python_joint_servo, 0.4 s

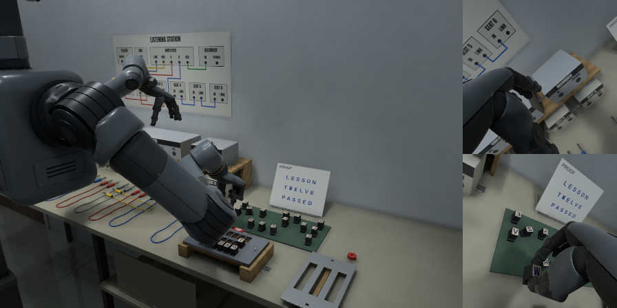R joints 25 38 -49 106 11 -82 73, 560 -147 98, -7 1 -100, 96 -28 -7, 6, tips 17 31 124, 25 62 125, 6 45 67, -13 41 60. L joints 40 46 -27 121 38 -97 51, 583 169 345, 0 0 -100, -100 0 0, 96, tips 17 13 122, 29 -106 123, 6 -107 125, -18 -107 121. Torso joints 725. Base. Camera -225 -776 607, 75 59 -31, 61 -79 -1
right.servo_j([0.432, 0.656, -0.852, 1.844, 0.198, -1.428, 1.273])
right.gripper.move(0.006)
right.move_thumb(0.017, 0.031, 0.124)
right.move_index(0.025, 0.062, 0.125)
right.move_middle(0.006, 0.045, 0.067)
right.move_ring(-0.013, 0.041, 0.060)
left.servo_j([0.691, 0.804, -0.473, 2.108, 0.666, -1.701, 0.884])
left.gripper.move(0.096)
left.move_thumb(0.017, 0.013, 0.122)
left.move_index(0.029, -0.106, 0.123)
left.move_middle(0.006, -0.107, 0.125)
left.move_ring(-0.018, -0.107, 0.121)
torso.move(0.725)
base.move(0.000, 0.000, 0.000)

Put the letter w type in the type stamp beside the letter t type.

right.servo_j([0.233, 0.873, -0.787, 2.133, 0.197, -1.543, 1.225])
right.gripper.move(0.000)
right.move_thumb(0.018, 0.036, 0.123)
right.move_index(0.025, 0.057, 0.124)
left.servo_j([0.690, 0.804, -0.474, 2.108, 0.665, -1.700, 0.885])
